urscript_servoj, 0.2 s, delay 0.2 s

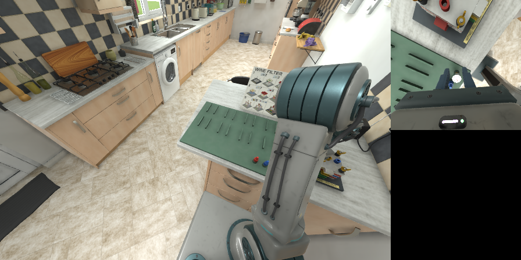R joints -33 28 -63 117 31 53 10, 462 -130 135, 1 -1 -100, -84 -54 0, 30. Torso joints 581. Base. Camera -6 183 669, 59 27 -76, 42 -91 0
servoj([-0.5798, 0.4902, -1.1059, 2.0454, 0.5488, 0.9300, 0.1742])
rq_move(185)
set_torso([0.581])
set_base([0.000, 0.000, 0.0000])

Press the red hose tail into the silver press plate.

servoj([-0.7091, 0.4173, -1.0715, 2.1321, 0.4861, 0.8594, 0.0222])
set_base([0.000, 0.000, 0.0001])
